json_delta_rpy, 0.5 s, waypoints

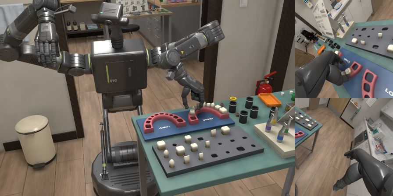R 379 -256 286, 0 0 -100, 100 0 0, 96, tips 15 -12 123, 21 106 124, 4 106 125, -13 107 122, -28 104 102. L 500 274 73, 0 0 -100, -35 -94 0, 20, tips 16 -22 125, 15 -71 126, 7 -44 66, -10 -42 58, -22 -41 53. Base. Camera 1396 -35 617, -87 12 -47, 15 99 -4

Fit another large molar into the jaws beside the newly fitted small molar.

{"right": {"position": {"x": -0.2, "y": 0.2, "z": 0.2}, "thumb": {"thumb_x": 0.0, "thumb_y": 0.1, "thumb_z": 0.0}}, "left": {"position": {"x": 61.9, "y": 40.7, "z": 16.3}, "rotation": {"roll": -0.1, "pitch": 0.4, "yaw": -30.2}, "grip": 0.28, "thumb": {"thumb_x": -0.8, "thumb_y": 4.2, "thumb_z": 0.0}, "index": {"index_x": 0.1, "index_y": -4.7, "index_z": 0.0}, "middle": {"middle_x": 0.0, "middle_y": 0.3, "middle_z": 7.8}, "ring": {"ring_x": 0.0, "ring_y": 0.2, "ring_z": 5.2}, "little": {"little_x": 1.5, "little_y": 2.2, "little_z": 6.1}}, "base": {"forward": 0.0, "left": 0.2, "turn_left": 0.0}}
